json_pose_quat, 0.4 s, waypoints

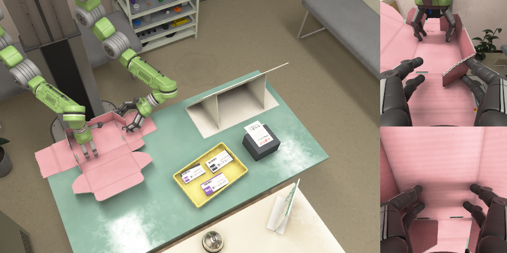R 471 -37 867, 0 -1 -100, 100 -1 0, 83, tips 18 -45 147, 18 55 146, -18 45 146, -18 -45 146. L 441 146 900, -1 -90 -44, -100 1 0, 75, tips 18 47 147, 18 -44 147, -18 -44 147, -18 45 147. Base. Camera 1343 -23 2266, -46 26 -85, 46 89 3
{"right": {"position": [0.471, -0.037, 0.867], "rotation": [0.003, 0.711, 0.703, -0.003], "gripper": 0.083, "thumb": [0.018, -0.045, 0.147], "index": [0.018, 0.055, 0.146], "middle": [-0.018, 0.045, 0.146], "ring": [-0.018, -0.045, 0.146]}, "left": {"position": [0.441, 0.146, 0.900], "rotation": [0.376, 0.598, -0.603, 0.370], "gripper": 0.075, "thumb": [0.018, 0.047, 0.147], "index": [0.018, -0.044, 0.147], "middle": [-0.018, -0.044, 0.147], "ring": [-0.018, 0.045, 0.147]}, "base": [0.000, 0.000, 0.000]}

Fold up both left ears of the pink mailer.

{"right": {"position": [0.468, -0.040, 0.852], "rotation": [-0.009, 0.711, 0.703, -0.012], "gripper": 0.065, "thumb": [0.018, -0.036, 0.146], "index": [0.018, 0.039, 0.147], "middle": [-0.018, 0.032, 0.145], "ring": [-0.018, -0.030, 0.145]}, "left": {"position": [0.443, 0.100, 0.899], "rotation": [0.371, 0.606, -0.595, 0.376], "gripper": 0.071, "thumb": [0.019, 0.042, 0.147], "ring": [-0.018, 0.044, 0.147]}}
